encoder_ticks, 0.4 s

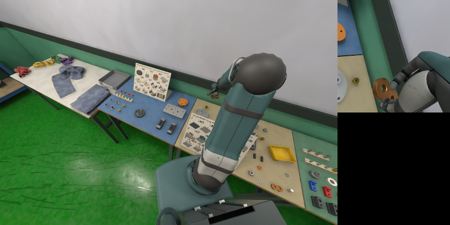R joints 32 20 114 5 -28, 528 -298 319, -6 -30 -95, 99 -17 0, 11, tips 15 29 124, 16 64 125, 7 45 62. Torso joints 777. Base. Camera 14 158 900, 59 -12 -80, -20 -98 0
2415,2280,3349,2103,1724,11,15,29,124,16,64,125,7,45,62,777,0,0,2048

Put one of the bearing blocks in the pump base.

2416,2278,3351,2103,1724,0,16,44,119,18,51,121,7,45,62,777,-1,0,1883
